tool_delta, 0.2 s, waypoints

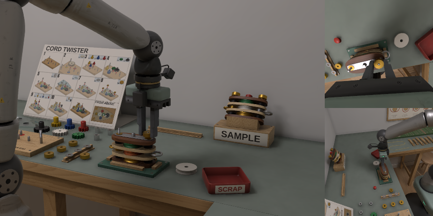R -36 330 1033, 0 100 0, 83 0 -56, 26. Camera 435, 0 25 97, 100 -1 0

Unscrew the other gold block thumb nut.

R500500500500500500474
